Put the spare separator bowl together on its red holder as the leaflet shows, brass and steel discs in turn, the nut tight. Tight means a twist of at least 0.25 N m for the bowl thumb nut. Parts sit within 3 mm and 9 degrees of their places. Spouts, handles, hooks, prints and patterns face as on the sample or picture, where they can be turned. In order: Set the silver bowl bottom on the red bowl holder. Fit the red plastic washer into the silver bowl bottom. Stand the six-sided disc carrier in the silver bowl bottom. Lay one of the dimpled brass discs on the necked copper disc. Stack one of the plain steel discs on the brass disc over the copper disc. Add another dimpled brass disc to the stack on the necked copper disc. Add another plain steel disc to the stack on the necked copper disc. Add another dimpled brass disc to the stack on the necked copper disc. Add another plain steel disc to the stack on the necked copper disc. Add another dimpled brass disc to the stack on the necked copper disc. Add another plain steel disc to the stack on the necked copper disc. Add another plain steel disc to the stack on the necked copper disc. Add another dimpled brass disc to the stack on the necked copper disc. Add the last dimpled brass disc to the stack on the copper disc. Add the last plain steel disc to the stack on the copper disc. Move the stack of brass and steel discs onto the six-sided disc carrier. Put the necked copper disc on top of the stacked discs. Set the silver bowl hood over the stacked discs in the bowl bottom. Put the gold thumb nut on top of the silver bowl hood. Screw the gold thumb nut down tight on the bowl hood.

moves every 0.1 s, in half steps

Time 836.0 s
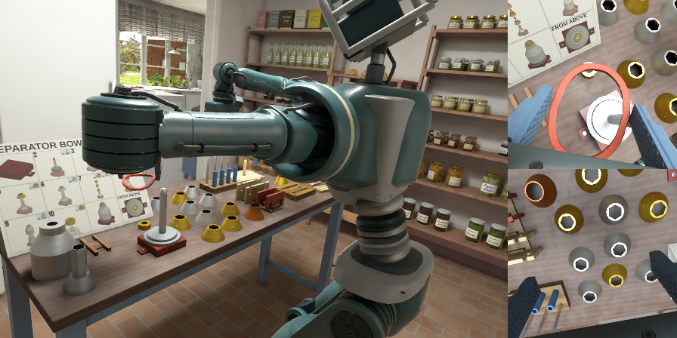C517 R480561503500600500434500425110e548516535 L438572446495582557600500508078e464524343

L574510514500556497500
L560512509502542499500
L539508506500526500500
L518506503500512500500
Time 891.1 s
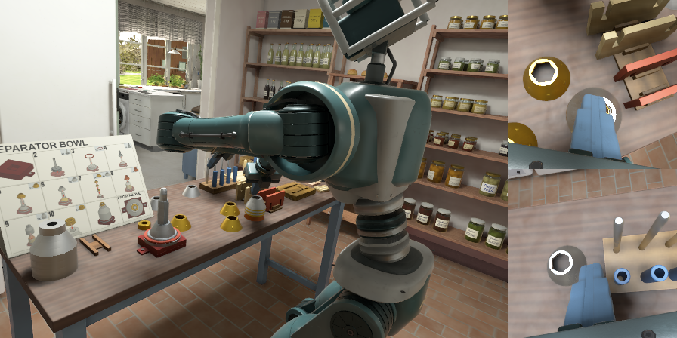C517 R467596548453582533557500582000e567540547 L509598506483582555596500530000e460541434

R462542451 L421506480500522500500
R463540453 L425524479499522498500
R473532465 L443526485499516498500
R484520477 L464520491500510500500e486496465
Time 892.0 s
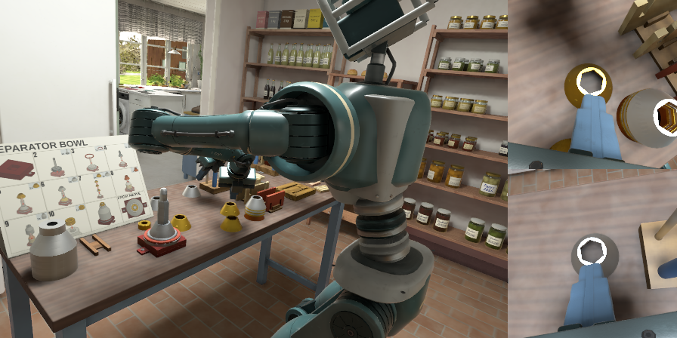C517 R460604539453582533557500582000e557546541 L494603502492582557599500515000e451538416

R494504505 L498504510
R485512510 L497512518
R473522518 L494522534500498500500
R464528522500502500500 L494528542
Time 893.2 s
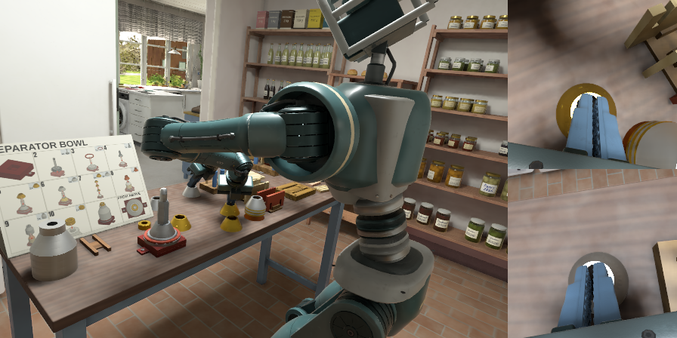C517 R452614544453582534558500582008e550550534 L492612512490582557599500516008e455543424

hold
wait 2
R500488500 L500490500
R500470500 L500480500
R500442500 L500460500
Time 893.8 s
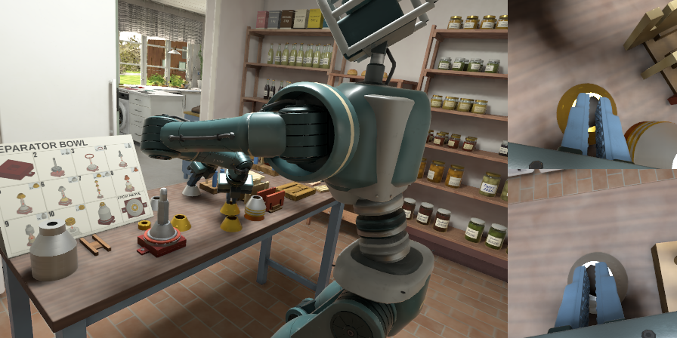C517 R452611544453582534558500582009e551549534 L492610512490582557599500516009e455542424

R504420499 L500442497500496500500
R523402499 L504424489500488500500
R547396500 L509420479500480500500e493458498
R571404500 L516438466500480500500e496468498
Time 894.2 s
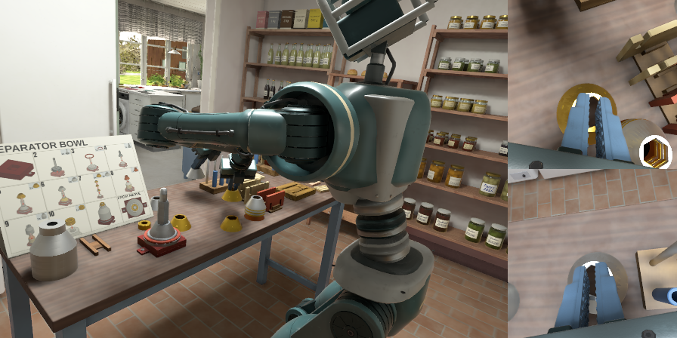C517 R457592544453581534558500582009e556540541 L493596510486582556597500524009e453535423

R589416501 L522462458500482500500e496484495
R589432501 L519486463500488500500e497494497
R577444501e564470533 L513496476500492500500
R554464499499500498500e546474521 L505500488500496500500
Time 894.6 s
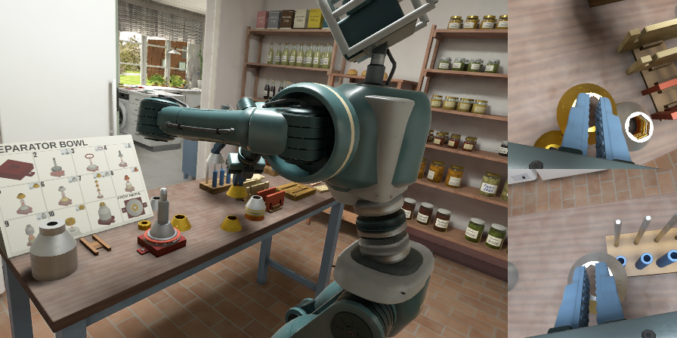C517 R474577544453581534558500582009e571533550 L496591502481582554594500533009e453532422

R534474500e532482513 L502500496
R516490500
hold
R500500500
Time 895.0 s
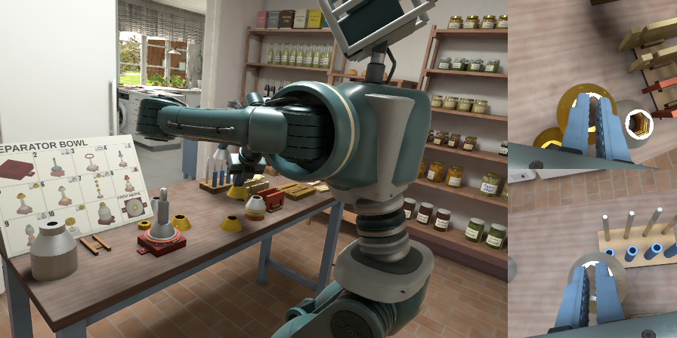C517 R479574544453582533558500582009e575531552 L497591502481582554594500534009e453532422

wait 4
R500498500
hold
hold
hold
L511500504
L522500508
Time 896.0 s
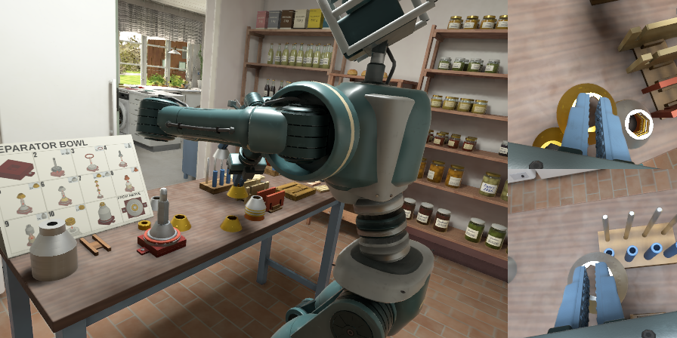C517 R479573544453582533558500582009e575531552 L497591502481582554594500534009e453532423

L538502515
L550502518
L556504521
L555506519498498501500
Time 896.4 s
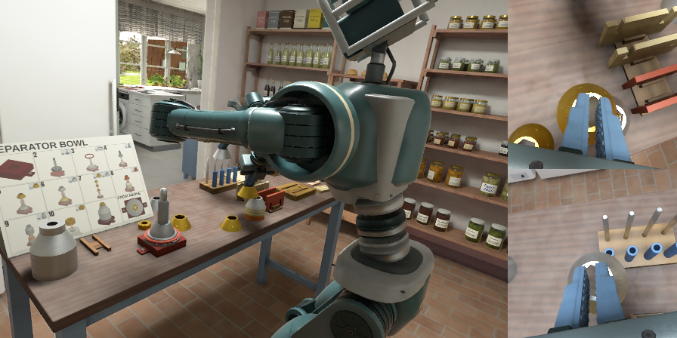C517 R479573544453582533558500582009e575531552 L507592506481582554594500534009e458535432

L541518515
L523528509
L510534502
L503532500
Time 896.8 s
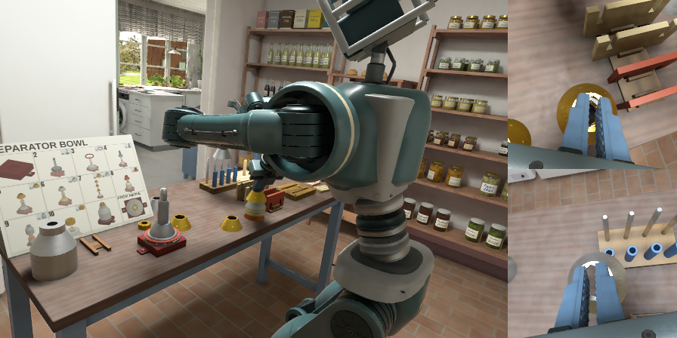C517 R479573544453582533558500582009e575531552 L513597508480582553594501535009e463539438

L500524500
L499516498
L499508498
hold
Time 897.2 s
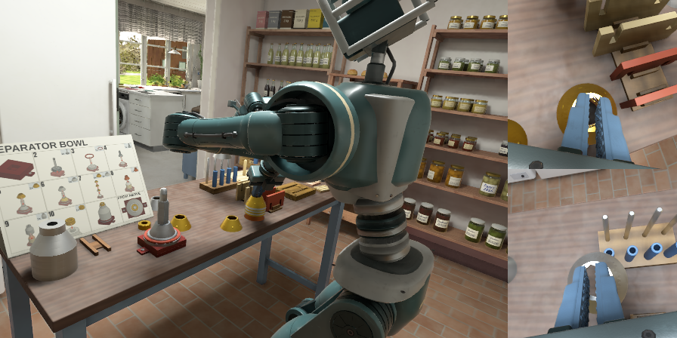C517 R479573544453582533558500582009e575531552 L513601508480582553594501535009e463541438

hold
L500500500500500500495
hold
hold
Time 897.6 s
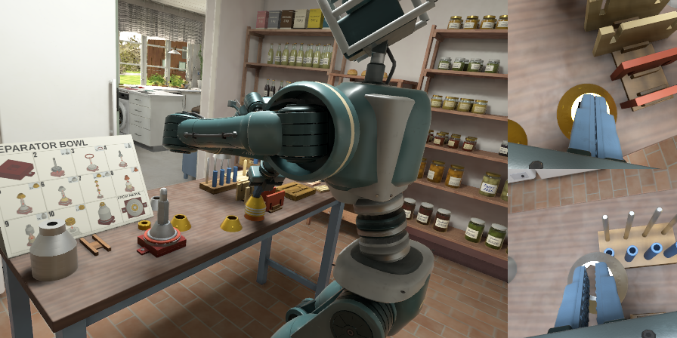C517 R479573544453582533558500582009e575531552 L513601508480582554594501535000e463541437

hold
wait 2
L500486500e500488503
L494476500e494478500
L466476497500494500500
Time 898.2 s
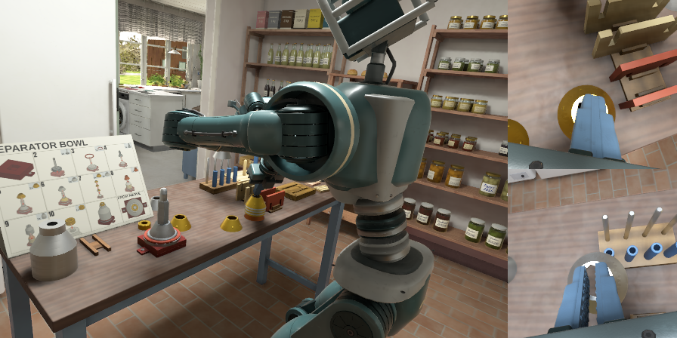C517 R479573544453582533558500582009e575531552 L512599508480582554594501535000e463539438

L432486494500488500500
L398496494500484500500
R500498500 L379508492500480500500
R503492495500504500500 L370514489500478500500e465494430
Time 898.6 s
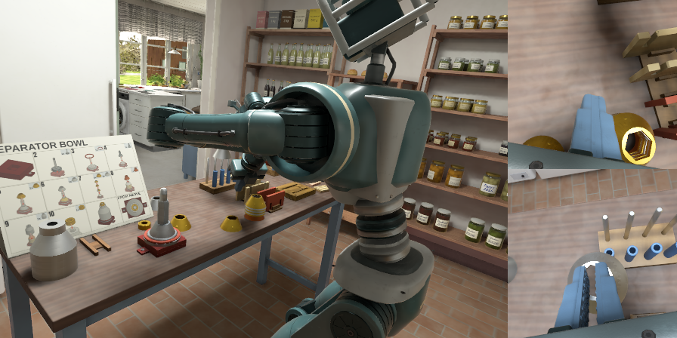C517 R479573544453582533558500582009e575531552 L493598506474582551589501545000e456537427

R508484485500510500500 L369516487500478500500e472494435
R520476465500518500500 L370514489500478500500e479492447
R530476446500528500500 L372514490500478500500
R542484423500536500500 L372512490500478500500
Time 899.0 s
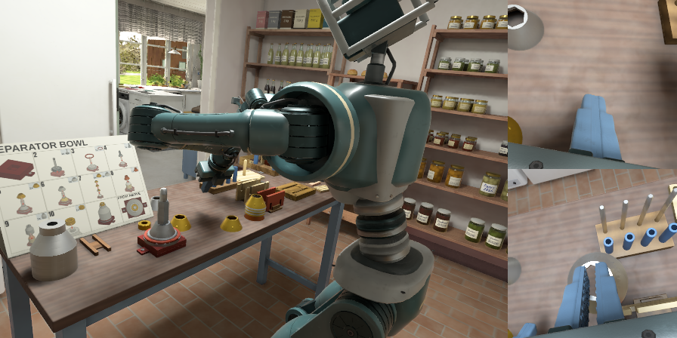C517 R483569538458582539568500574009e572529551 L466601504466582546581500559000e451536415

R552496407500542500500 L373512489500478500500
R557508400500544500500e437500469 L384512490501480502500
R555520404500546500500e431484464 L404510492501484502500
R543550424499542498500e438474463 L432508494500488500500e498500491
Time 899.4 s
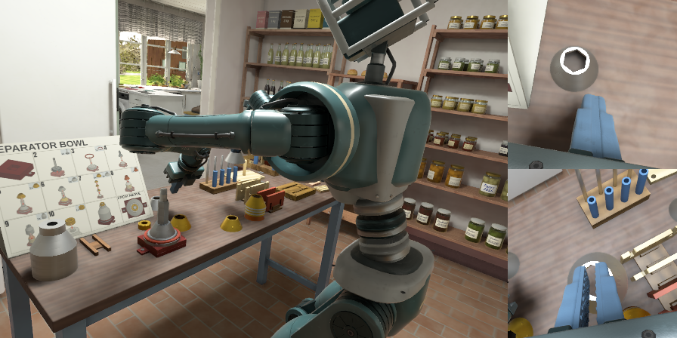C517 R493570518471582550587501550009e561528545 L442603502460582541572500569000e449537409

R531578450499536498500e449478467 L458504496e499496498
R521588472499522498500e464484473 L480502498
R516578481500510500500e476500484 L494500500501498502500
R511556488
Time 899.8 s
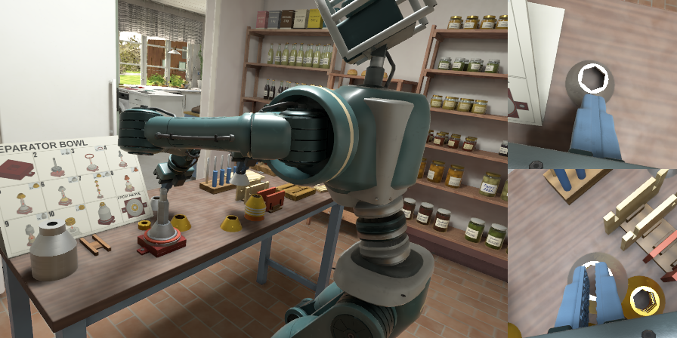C517 R499586510481582555594500534009e552525540 L436604501459582540570500572000e449537408

R506534492 L501498502500500500500
R502520496
hold
hold
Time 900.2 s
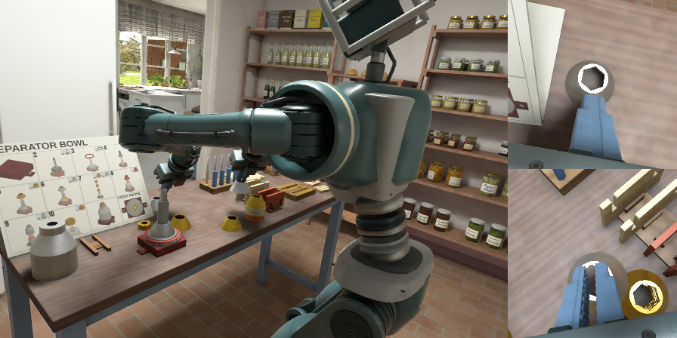C517 R499591509481582554594500533009e551527539 L436604501459582540570500572000e449536409

hold
R513500500
R529500497
R549502493
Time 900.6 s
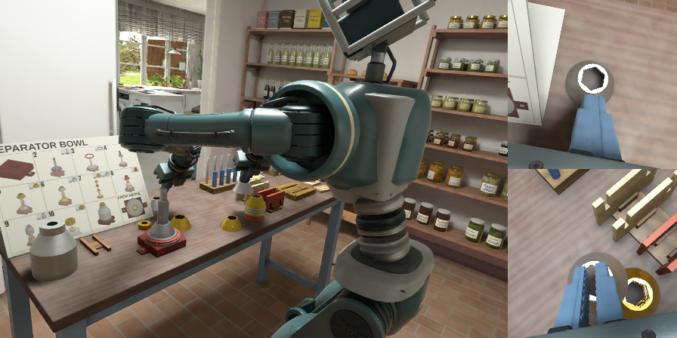C517 R503591509480582554594500534009e553527540 L436604501459582540570500572000e449536409

R560506491502498499500
R556516492
R540526492
R520534496
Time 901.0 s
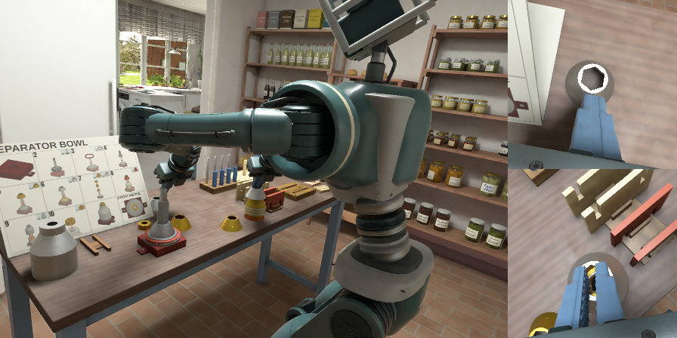C517 R513595507480581555594500534009e556530542 L436604501459582540570500572000e449536409

R507536499
R500530500
R500520500e496502498
R500510500e496496498
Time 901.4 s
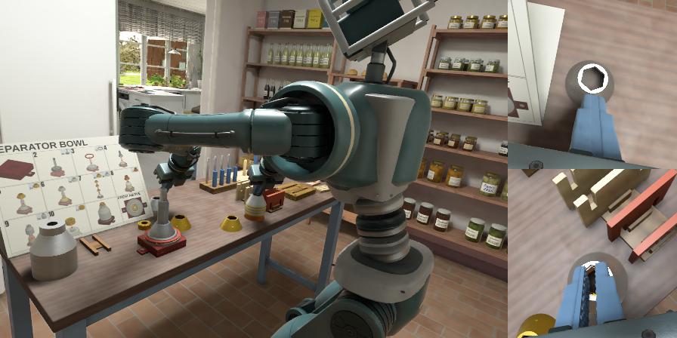C517 R514601507480581555594499534009e555533542 L436604501459582540570500572000e449536409

Re499500498 L500498500
hold
R500500500500500500495
hold
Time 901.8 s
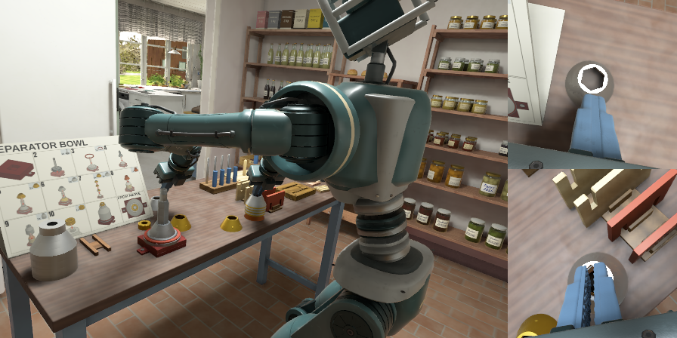C517 R514601507480581555594500534002e555533542 L436604501459582540570500572000e449536409

hold
hold
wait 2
R500488500 L498496504
R499476496 L495494507
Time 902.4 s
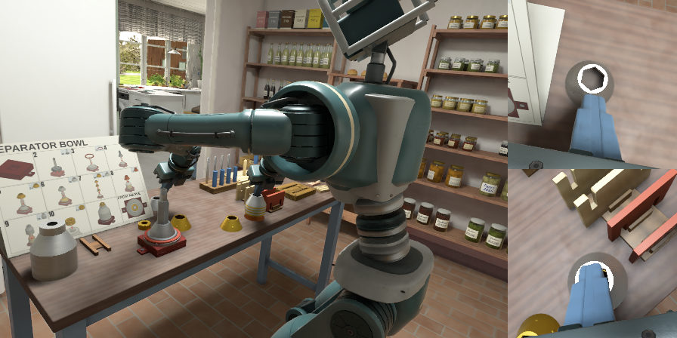C517 R514600507481582555594499534000e555533542 L436604502459582540570500572000e449536409

R487476472500492500500
R474486441499480498500 L498498501
R462504412500472500500
R458524397500468500500
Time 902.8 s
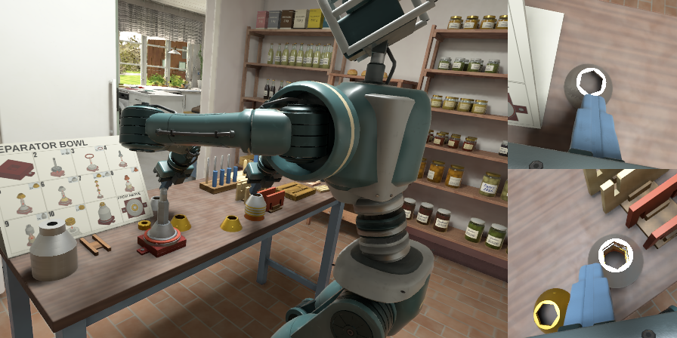C517 R509597496474582552589499545000e548533536 L435603502459582540570500572000e449536409

R460532400500468500500e439518436
R465526415498472501500
R474518438498480501500
R483512462497486500500
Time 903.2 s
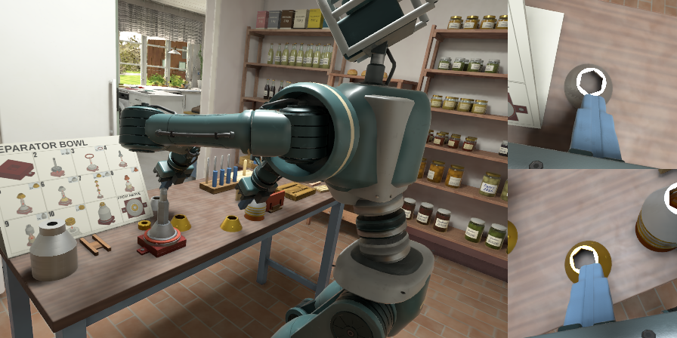C517 R502603478465582546579500562000e537536524 L435603502459582540570500572000e449536409

R493506482
R499502496500498500500
R500500500
hold
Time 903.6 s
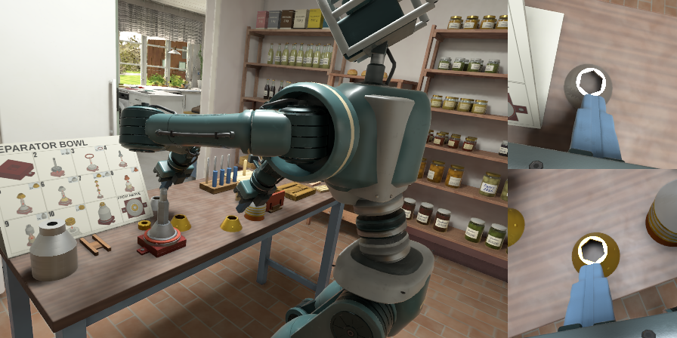C517 R501604476463582544577500564000e536537522 L435603502459582540570500572000e449536409

R498500501 L498500501
R494504508 L494504505
R489510515 L486512512
R481520527 L477522522
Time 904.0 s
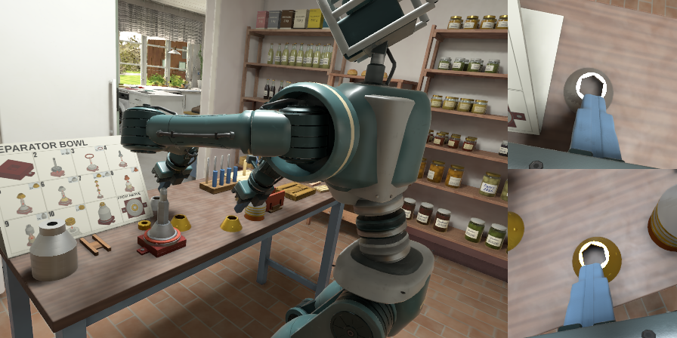C517 R499605478463582544577500564000e537537523 L433604504459582540570500572000e449536410

R474528535 L469528529
R477532532 L474528525
R484530521 L482526515
R492524509 L491522508
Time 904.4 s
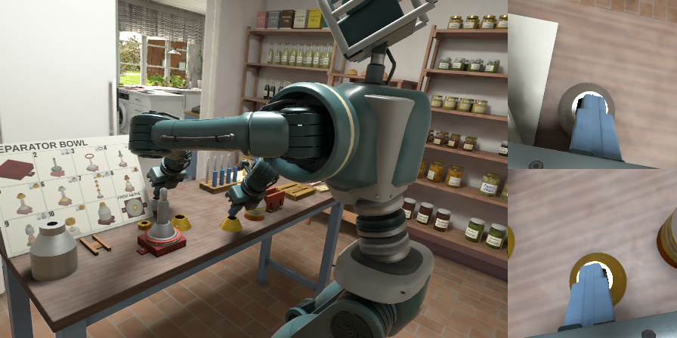C517 R495611484463582544577500564000e539539525 L428610508459582540570500572000e451540415

R497518503 L497518503
R500510500 L500510500
R500504500498500501511 L500504500500498500511
R500500500
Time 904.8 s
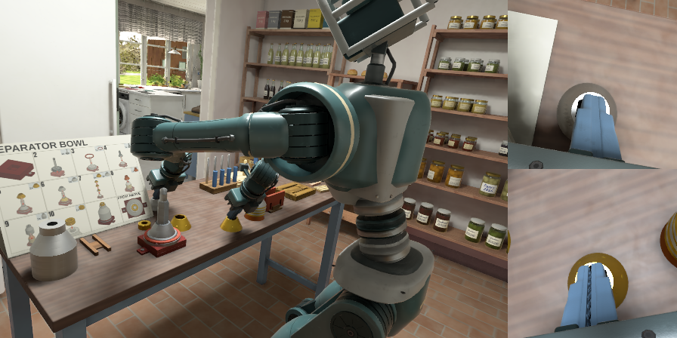C517 R495613484463582544577500564006e539540525 L428612509459582540569500572003e452542416

R502500499500500500500
hold
hold
hold
R500490500 L500494500
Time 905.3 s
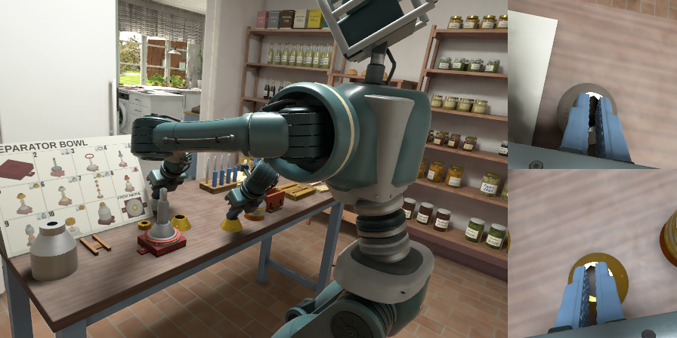C517 R495613484463582544577500564009e539540525 L428612509459582540569500572009e452542416

R498476501 L500486500
R502456509500504500500e502470509 L500472500
R507440520500512500500e507458518 L499466498
R513428544500526500500e516458526 L499470498
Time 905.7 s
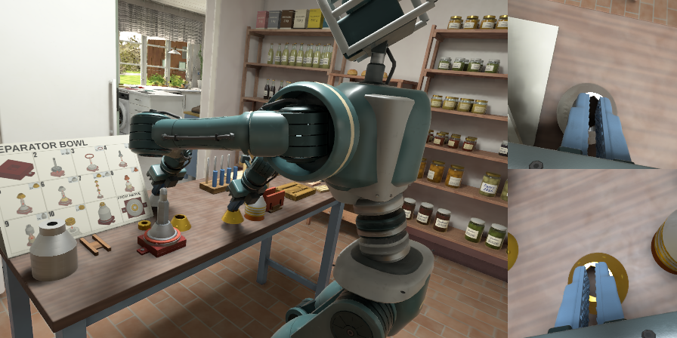C517 R495605486465582545579500561009e540535527 L428607509459582540569500572009e451539416

R517426564500536500500 L500480500
R517434567500536500500 L501490502
R516448557500532500500e522464526 L500496500
R513470541502524499500e513464512
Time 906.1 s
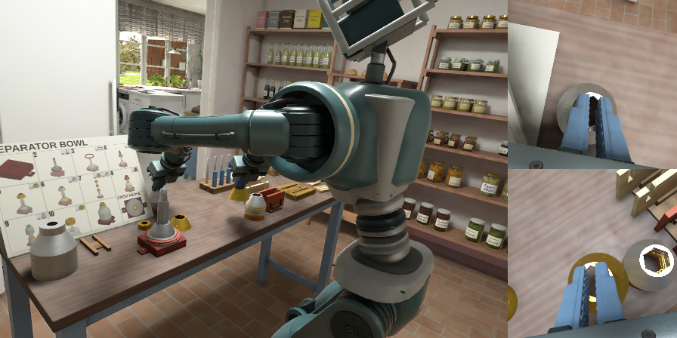C517 R499592498477582552591500540009e546527534 L428605509459582540569500572009e451538415

R508486528502514499500e507472505
R503496516500506500500e505486503 Le500496503
hold
hold
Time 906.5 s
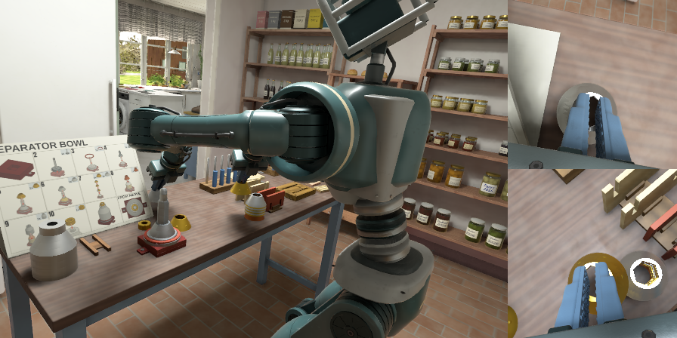C517 R500589502480582553594500534009e547523535 L428604509459582540569500572009e451537415

hold
hold
hold
R514502504
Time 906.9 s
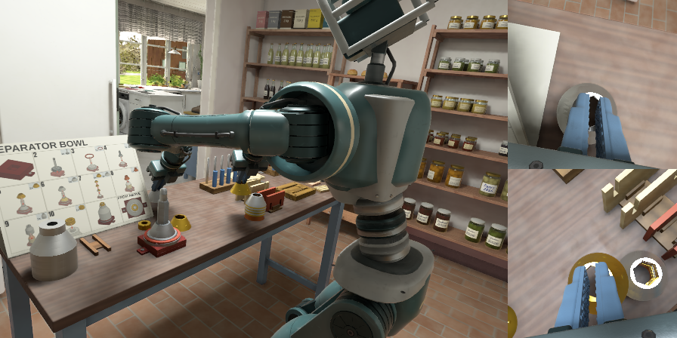C517 R500590502480582553594500534009e547523535 L428605509459582540569500572009e451537415

R528502508
R545504517500502500500
R558506522
R554516520
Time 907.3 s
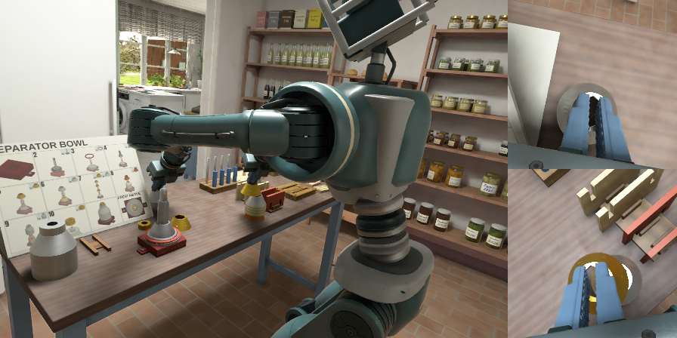C517 R510591506481582554594500534009e552524540 L428605509459582540569500572009e451537415

R538526515
R519536507
R507536502
R500530500
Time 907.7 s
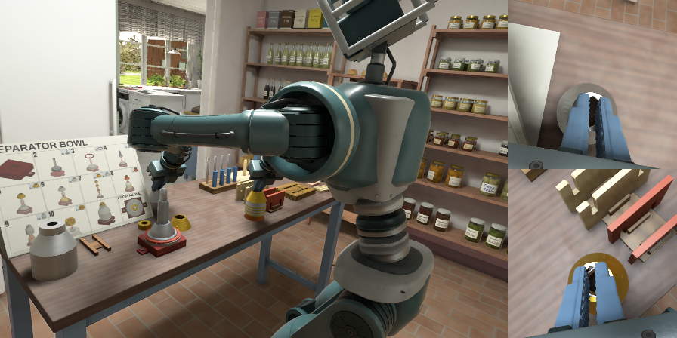C517 R514598507481582554594500534009e555528542 L428605509459582540569500572009e451537415

R500520500
hold
hold
hold
